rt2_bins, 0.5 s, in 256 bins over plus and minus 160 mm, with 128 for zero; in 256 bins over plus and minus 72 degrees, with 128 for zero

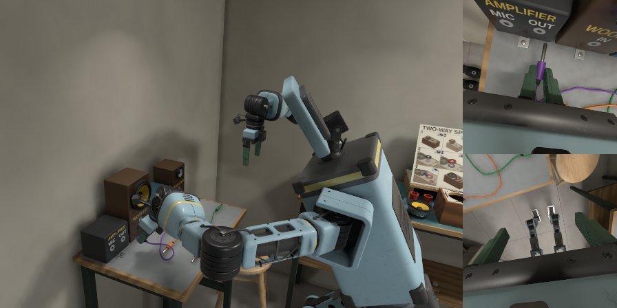R 430 -47 271, 0 0 -100, 0 -100 0, 110. L 646 351 64, 50 2 -86, 4 -100 1, 13. Camera 16 1095 742, 38 -86 -36, -90 -42 6

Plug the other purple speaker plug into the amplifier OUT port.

0 128 128 128 128 128 128 0 132 131 123 128 128 129 255
